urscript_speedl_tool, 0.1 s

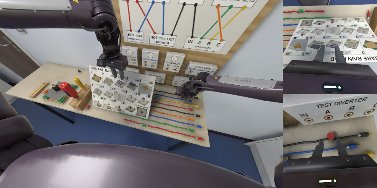R 301 575 420, 16 85 50, 95 -1 -30, 38. L -121 354 370, 0 100 0, -94 0 35, 30. Base. Camera 634, 0 81 58, 100 0 0

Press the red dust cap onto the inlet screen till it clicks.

speedl(in_tool([-0.001, 0.001, 0.004, 0.00, 0.03, 0.01]), a=5) # right
rq_move(167) # right
speedl(in_tool([0.000, 0.000, 0.000, 0.00, 0.00, 0.00]), a=5) # left
rq_move(184) # left
set_base([0.000, 0.000, 0.00])
